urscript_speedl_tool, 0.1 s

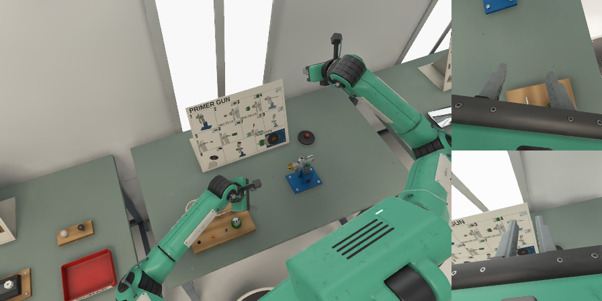R 280 733 805, -24 63 74, 95 0 31, 26. L 91 1053 477, 53 82 21, 1 24 -97, 58. Base. Camera 1180, -1 84 55, 100 1 0

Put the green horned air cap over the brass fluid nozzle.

speedl(in_tool([0.000, 0.000, 0.000, 0.00, 0.00, 0.00]), a=5) # right
rq_move(194) # right
speedl(in_tool([-0.107, 0.108, -0.021, -0.47, -1.08, -0.24]), a=5) # left
rq_move(121) # left
set_base([0.000, 0.000, 0.00])
